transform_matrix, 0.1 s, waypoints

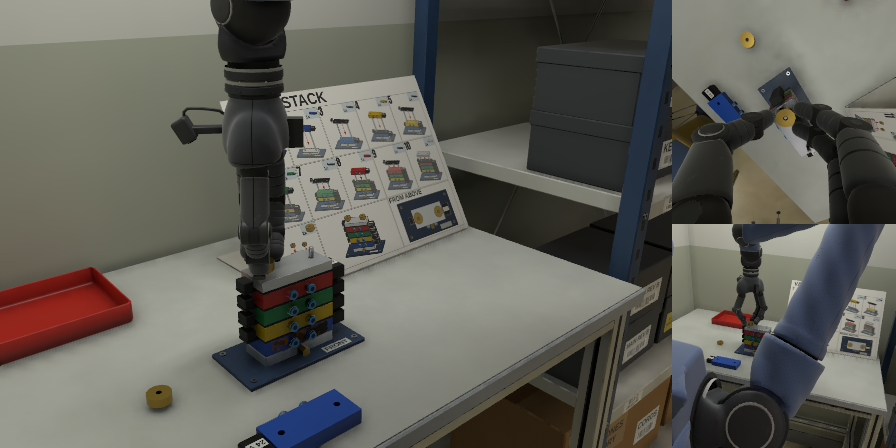R 641 -106 144, 1 1 -100, 69 -73 0, 23, tips 0 -24 176, 15 22 177, -15 22 178. Base. Camera 152 331 427, 61 -71 -36, -76 -65 0
matrix: 0.727 0.686 0.008 0.641 0.686 -0.727 0.006 -0.106 0.010 0.001 -1.000 0.144; gripper: 0.023; thumb: 0.000 -0.024 0.176; index: 0.015 0.022 0.177; middle: -0.015 0.022 0.178
base: 0.000 0.000 0.000

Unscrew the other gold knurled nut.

matrix: 0.988 0.155 0.005 0.642 0.155 -0.988 0.002 -0.104 0.005 -0.002 -1.000 0.143; gripper: 0.028; thumb: 0.000 -0.025 0.176; index: 0.015 0.024 0.178; middle: -0.015 0.026 0.178
base: 0.000 0.000 -0.001
